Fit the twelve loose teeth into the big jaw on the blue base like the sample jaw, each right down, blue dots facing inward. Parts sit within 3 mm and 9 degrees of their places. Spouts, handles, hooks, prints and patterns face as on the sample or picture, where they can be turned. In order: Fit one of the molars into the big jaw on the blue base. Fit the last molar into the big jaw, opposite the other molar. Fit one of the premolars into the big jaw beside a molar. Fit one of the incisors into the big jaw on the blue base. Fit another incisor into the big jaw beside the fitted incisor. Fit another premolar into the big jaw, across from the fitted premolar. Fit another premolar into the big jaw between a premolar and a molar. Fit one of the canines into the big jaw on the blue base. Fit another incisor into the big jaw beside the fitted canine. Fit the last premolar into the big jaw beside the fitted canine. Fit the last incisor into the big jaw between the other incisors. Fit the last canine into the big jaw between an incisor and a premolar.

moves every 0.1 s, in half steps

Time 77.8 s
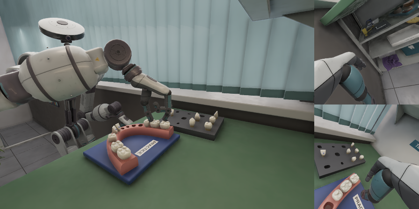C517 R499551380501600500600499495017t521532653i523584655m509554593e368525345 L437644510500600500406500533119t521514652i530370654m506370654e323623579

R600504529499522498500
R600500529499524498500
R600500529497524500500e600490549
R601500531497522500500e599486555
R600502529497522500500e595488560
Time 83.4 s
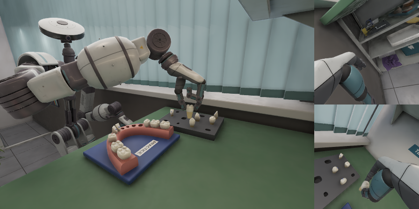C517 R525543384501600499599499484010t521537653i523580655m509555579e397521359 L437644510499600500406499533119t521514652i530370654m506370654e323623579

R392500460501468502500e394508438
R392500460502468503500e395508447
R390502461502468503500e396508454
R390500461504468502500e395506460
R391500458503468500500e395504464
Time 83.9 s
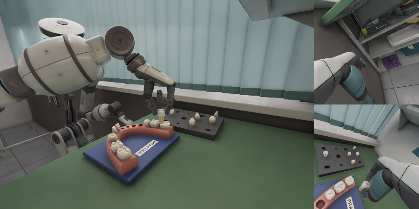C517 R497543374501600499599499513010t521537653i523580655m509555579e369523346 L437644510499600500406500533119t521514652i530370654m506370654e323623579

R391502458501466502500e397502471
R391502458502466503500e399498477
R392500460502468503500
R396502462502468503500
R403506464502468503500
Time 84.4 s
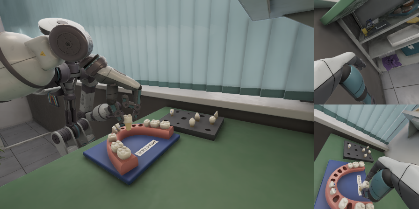C517 R469543364501600499591500541010t521537653i523580655m509555579e343523340 L437644510499600500406500533119t521514652i530370654m506370654e323623579

R422508470503470500500
R446510480503472500500
R470508489502478503500
hold
R500502500
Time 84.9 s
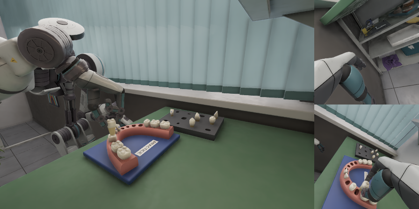C517 R459544360501600500583499556010t521537653i523580655m509555579e333522339 L437644510499600500406500533119t521514652i530370654m506370654e322623579

hold
hold
hold
R498520497499498496500
R498540497500496490500
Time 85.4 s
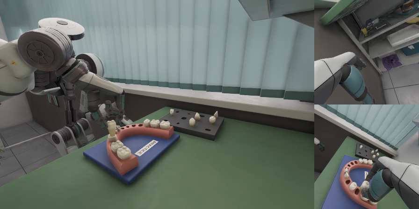C517 R459546360501600500582499557010t521537653i523580655m509555579e332523339 L437644510499600500406500533119t521514652i530370654m506370654e323623579

R496546498
R496536498499498496500
R500526500
R501522502
R501520502
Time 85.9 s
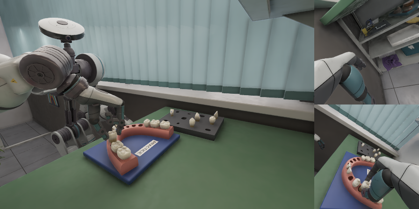C517 R459555360505600500581496558010t521537653i523580655m509555579e328525339 L437644510499600500406500533119t521514652i530370654m506370654e323623579

R500518500500502500500
R499518498500504500500
R499518498500506500500
R500520500502506499500
R500522500500506500500e487494499
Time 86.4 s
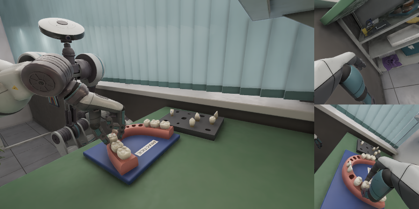C517 R459560360505600501583495555010t521537653i523580654m509555579e327525339 L437644510499600500406500533119t521514652i530370654m506370654e323623579

R500526500500504500500
R500524500
R499524498
R499528498
R500530497
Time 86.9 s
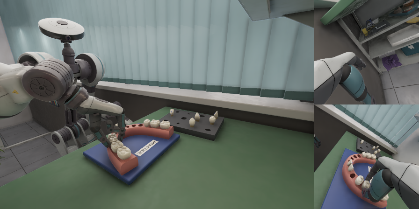C517 R459562360506600500584495554009t520538652i523580654m509555579e325525339 L437644510499600500406500533119t521514652i530370654m506370654e322623579

hold
hold
hold
R502518499t502514496i502484496
R502510499t501505499i501494499
R502504499t500499500i500501500
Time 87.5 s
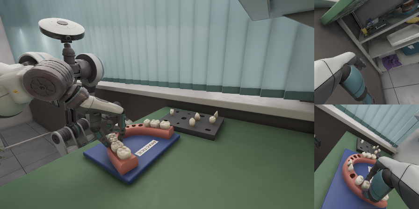C517 R459562360506600500584495554010t521538652i523581655m509555579e326525339 L437644510499600500406499533119t521514652i530370654m506370654e322623579

R500498497
R499492498i500501500
R500482500t500499500
R500464500i500501500
R501450502500502500500t500499500
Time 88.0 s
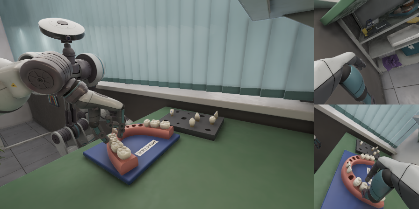C517 R459558360505600500584495554013t520536652i523583655m509555579e326524339 L437644510500600500406500533119t521514652i530370654m506370654e323623579

R509460506498508501500t501497500m500499506
R519478513497516500500t501497501m500500507
R540492528497522500500t501497501m500500507
R558494539497526500500m500500504
R577498553496528501500t500499500m500500503
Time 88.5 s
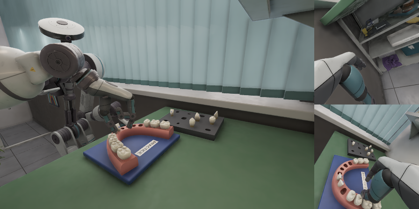C517 R468551366505600498592496538017t521532653i523584655m509555587e333524339 L437644510500600500406500533119t521514652i530370654m506370654e323623579

R588500560496528501500t500499500m500500503e589510507
R592500566496528498500m500500503e597506511
R591500565496528498500m500500503e601506516
R591500565494528499500m500500503e605508523
R593502564496528501500e610506529
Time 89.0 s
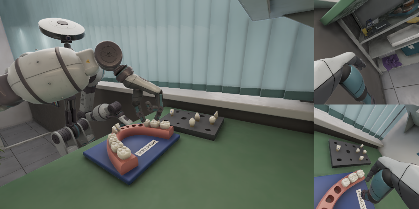C517 R489551381503600494599498516017t521532653i523584655m509555591e359526343 L437644510500600500406500533119t521514652i530370654m506370654e323623579

R593502564496528501500m500500502
R593502564494528499500
R593500564494528499500
R591500565496528501500
R591504565496528501500e611490561
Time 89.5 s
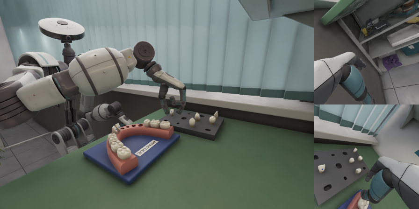C517 R515551399500600491599499488017t521532653i523584655m509554593e388527355 L437644510500600500406500533119t521514652i530370654m506370654e323623579

R591502565494528499500e608486568
R593502564496528501500e605486574
R590502563496528501500e602486584
R584508558496528501500e594488585
R575512552496528501500e582488584
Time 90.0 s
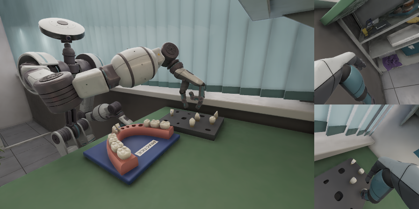C517 R538551414495599489593500463017t521532653i523584655m509554593e415523375 L437644510500600500406500533119t521514652i530370654m506370654e323623579

R555522539496526501500
R535524524496522501500
R516514508
R504508502499504498500
R499502498
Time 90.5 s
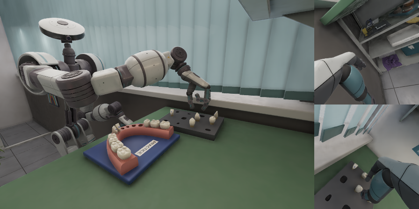C517 R545555419493599488587500451017t521532653i523584655m509554593e425523386 L437644510499600500406500533119t521514652i530370654m506370654e323623579

R499502498500500500500
hold
R501502502t500502500i500498500
R501512502500502500500t500505499i500496499m500500499
R501524502t500501500i500499500m499500500
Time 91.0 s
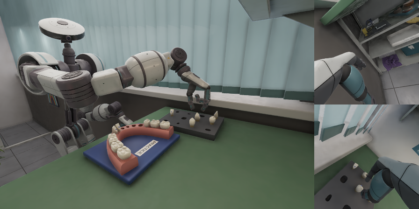C517 R545557419493599488587500451013t521534653i523582654m509554592e425523386 L437644510499600500406500533119t521514652i530370654m506370654e323623579

R501540502500502500500t500505499i500495499m500500499
R501546502t501509498i501491498m500500496
R500542500t500499500i500501500m500500501
R500528500
R500516500m500500503
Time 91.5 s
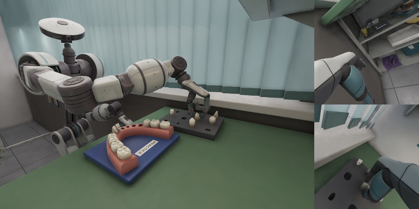C517 R545565419493599488587500450010t521536652i523580654m509554592e424528386 L437644510499600500406500533119t521514652i530370654m506370654e323623579

Rt500497501
R500500500
hold
hold
hold
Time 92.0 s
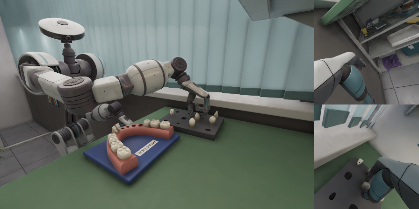C517 R545566419493599488587500450014t521533653i523582654m509554593e424529386 L437644510499600500406500533119t521514652i530370654m506370654e323623579

Rt500503500i500499501
Rt500506500i500497501
Ri500496500
Rt500505500i501493500
Rt500502500i501493500
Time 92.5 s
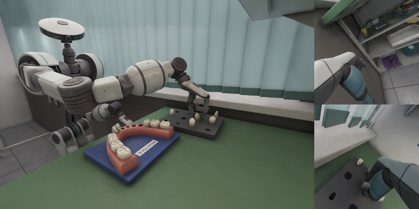C517 R545566419493599488587500450008t521538654i523579655m509554593e424529386 L437644510499600500406500533119t521514652i530370654m506370654e323623579

Rt501504499i501494499m500500499
Rt501511497i501490497m500500496
Rt501517494i502485494
R500496500m500500496
R500484500t502517495i503483495m500500496
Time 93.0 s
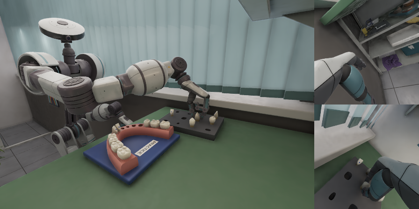C517 R545566419493599488587500450005t521540653i523577655m509555589e424529386 L437644510499600500406499533119t521514652i530370654m506370654e323623579

R500466500t502516496m500500496e503476500
R500448500m500500496e506466501
R497436500500502500500
R489438498500510500500m500500496
R475438493500516500500
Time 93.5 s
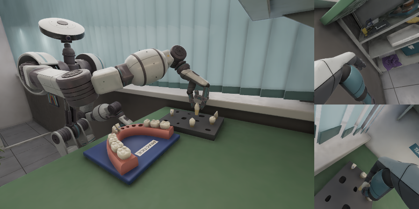C517 R544553419493599488585500448005t521540653i524577655m509555584e425522386 L437644510499600500406499533119t521514652i530370654m506370654e323623579

R455440486500520500500
R432450478500524500500m500501497
R413470472498526501500e462490454
R402486470498526501500e454498447
R398496468498526501500e449496446
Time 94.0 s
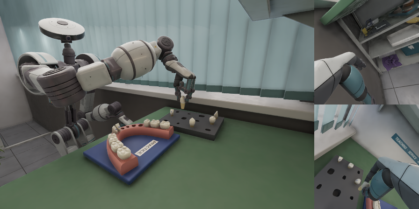C517 R523543412492599489571498430006t521540653i524577655m509556579e418519377 L437644510499600500406499533119t521514652i530370654m506370654e323623579

R399500469498526501500e442470443
R401498468498526501500e436440442
R399500469500526503500e434426446
R398500468501526502500e432422450
R398500468501526502500e430420457
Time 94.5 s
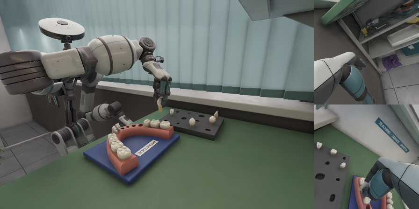C517 R497543404491599490553497415006t521540653i524577655m509556579e401505362 L437644510499600500406500533119t521514652i530370654m506370654e323623579

R399500467500526503500e429420463
R401500468500526503500e432422470
R407504471500526503500e436432477
R421506476501526502500e447444484
R444504481501524502500e466452495
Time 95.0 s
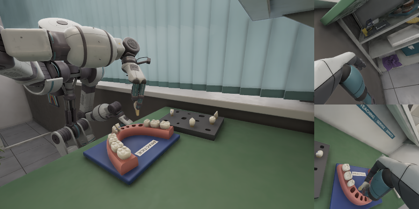C517 R473543397489599492533496406006t521540653i524577655m509556579e383487355 L437644510500600500406500533119t521514652i530370654m506370654e323623579

R465510489500520503500e487466502
Re497480502
R497500500
hold
hold
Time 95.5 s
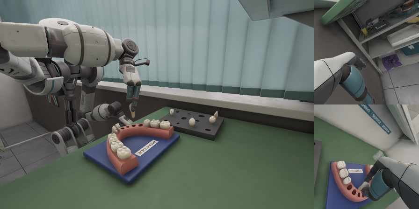C517 R470544396487599493526496404006t521540653i524577655m509556579e381482355 L437644510499600500406499533119t521514652i530370654m506370654e323623579

hold
R499522506494504499500e513490511
R498542511490508500500e523478518
R500546510e520470520
R501538504497502500500e511476515
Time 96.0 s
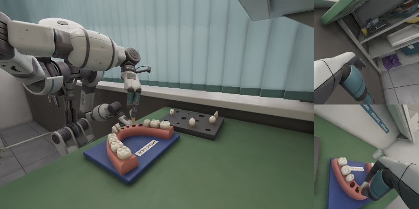C517 R470551398487599489523492403006t521540653i524577655m509556579e385479358 L437644510499600500406499533119t521514652i530370654m506370654e322623579

R500524500e503486508
R498526497e504500502
R499524498e503508498
R500522500
R500522500500502500500
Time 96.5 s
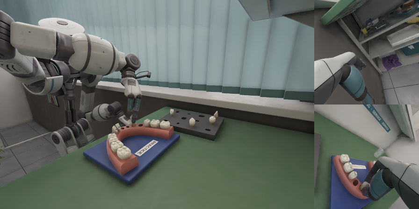C517 R470558398488599489523492403006t521540653i524577655m509556579e386478359 L437644510499600500406499533119t521514652i530370654m506370654e323623579

R500522500500504500500
R500524500500504500500
R499530498
R500530497t503515495i502482494m500500499
R500526500
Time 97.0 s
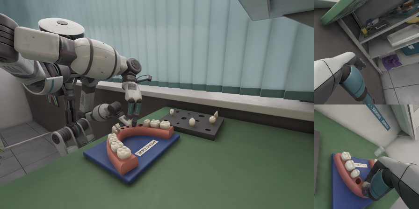C517 R470562398488599489521491403005t521541653i523578655m509556579e388481359 L437644510499600500406500533119t521514652i530370654m506370654e323623579

R500524500
Rt502515496
hold
hold
R499514498t502511497i502486496
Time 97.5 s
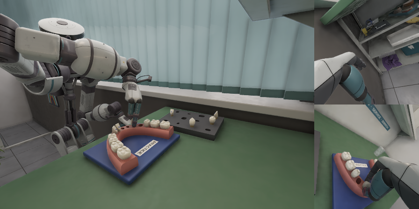C517 R470563398488599488520491403005t520542652i523579655m509556578e388481359 L437644510499600500406499533119t521514652i530370654m506370654e322623579

R499508498t501504499i501495499
R499504498t500499500i500501500
R499498498
R499492498t500499500
R499484498t500499500i500501500e496482505
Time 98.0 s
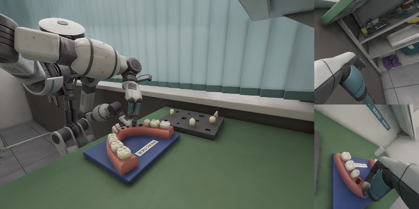C517 R470562398487599489521492402008t520540652i523581655m509556578e388481358 L437644510499600500406499533119t521514652i530370654m506370654e323623579

R499464498t500497500i499503500e493452515
R501448502t500497500e490442517
R511458505500492500500m500499503e493462510
R522478506501484502500t501497500i500500499m500499507e499484506
R544492510501480502500m500500507e514496509
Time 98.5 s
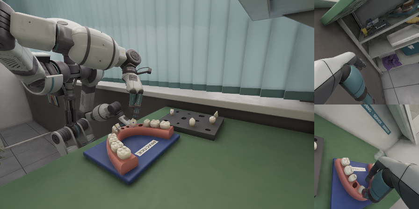C517 R473553399488599488528492404013t520536652i523583655m509555583e386472361 L437644510499600500406499533119t521514652i530370654m506370654e322623579

R568490515503476500500t501498501m500500505e524494517
R588498523503474500500i500499500m500500503e542498527
R599502527503472500500t501499501m500500503
R605498530502472499500
R604502528502472499500m500500503e557524531
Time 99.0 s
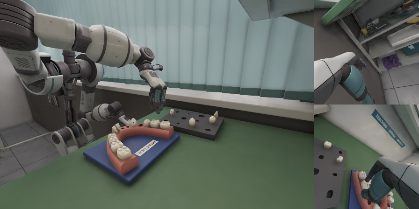C517 R497551405489599488550494413014t521534653i523582655m509555588e397472368 L437644510500600500406500533119t521514652i530370654m506370654e323623579

R606502527502474499500
R605504526503474500500m500500503
R606500527502472499500m499500503
R604502528502472499500e550516543
R604504528502472499500m500500502e551516547
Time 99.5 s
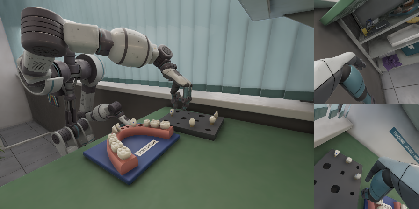C517 R522552411491599487567497426014t521534653i523582655m508555592e412478378 L437644510499600500406500533119t521514652i530370654m506370654e323623579

R606500527503472498500m500500501e550518548
R606504527503474498500e553526550
R606506527502474499500e554530555
R604506528502472499500e555534559
R604502528502472499500e553534563
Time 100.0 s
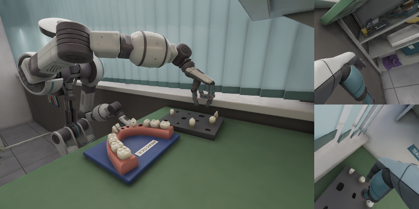C517 R549552418493599487583499444014t521534653i523582655m508554593e426484393 L437644510499600500406500533119t521514652i530370654m506370654e323623579

R598508526502472499500e551538564
R585520522502474499500e547544562
R563522516502476499500e532538544
R541522510502478499500
R518524504
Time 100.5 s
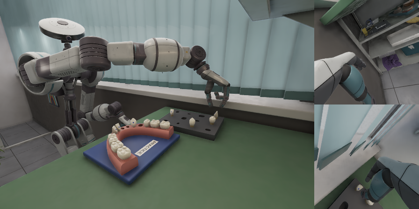C517 R569556424494599487594501466014t521534653i523582655m508554593e437493408 L437644510499600500406499533119t521514652i530370654m506370654e323623579

R504508499
R499498498499498498500
hold
R500504500500500500500
hold
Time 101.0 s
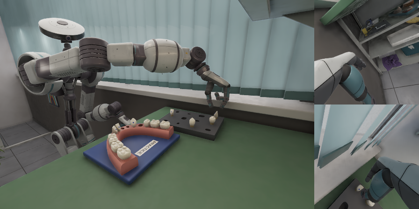C517 R570556424495599487594500466014t521534653i523582655m508554593e437494407 L437644510499600500406500533119t521514652i530370654m506370654e323623579

hold
R501510502500498500500t500501500i500499500
R502522503t501506499i501495499m500500499
R502538503t500502500i500499500m500500501
R501546502t500503499i500497499m500499500
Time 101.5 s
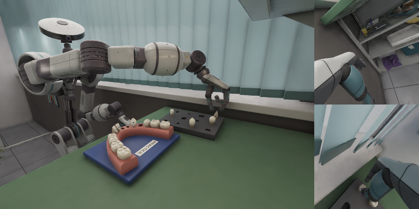C517 R570561424495599487594500467009t522537653i523580654m508554593e437497408 L437644510499600500406500533119t521514652i530370654m506370654e323623579

R501542502t500507498i501493498m500500497
R500528500t500501500i500499500m500501500
R500512500t500505499i500496499m500500499
Rt501508498i501493498m500500496
Rt500496501i500503501m500500501
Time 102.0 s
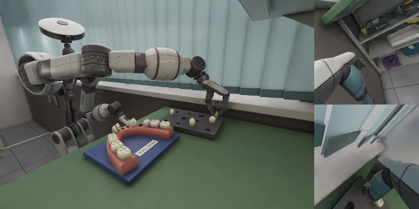C517 R570567424495599487594500467001t522543652i524574653m509554589e438500407 L437644510499600500406500533119t521514652i530370654m506370654e323623579

Rt499493502i499505502
Rt499492502i499506502m500500503
Rt500503500i500498500
Rt501512497i501490497m500500497
Rt500505500i500496500m500500501
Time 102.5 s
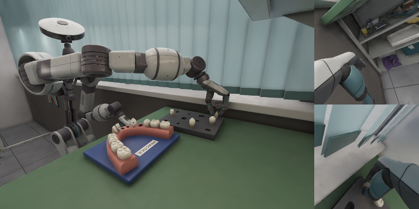C517 R570567424495599487594500467004t522541653i524576654m509554592e438500407 L437644510499600500406499533119t521514652i530370654m506370654e323623579

Ri500500501
Rt500503499i500498499m500500501
Rt501509497i501492497m500500496
Rt501513496i502488496
Rm500500496
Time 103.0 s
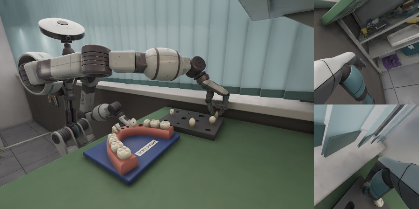C517 R570567424495599487594500467001t521543653i524574654m509554589e438500407 L437644510499600500406500533119t521514652i530370654m506370654e323623579

R500494500m500500496
R500484500m500500496
R500482500t502512497i502489497m500500496
R500490500m500500496
R500498500
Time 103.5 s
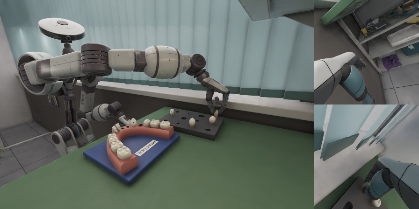C517 R570564424495599487594500467001t521543653i524574654m509555584e437499407 L437644510499600500406500533119t521514652i530370654m506370654e323623579

Rt502513496m500500496
hold
hold
Rm500501498e498490501
Re499476506
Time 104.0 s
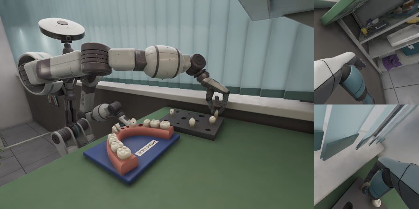C517 R570564424495599487594500467001t521543653i525574654m509555579e437498407 L437644510499600500406499533119t521514652i530370654m506370654e323623579

Re498464511
Re498458518
R501498502e498460521
R501498502e499462523
R500500500500498500500e501462522
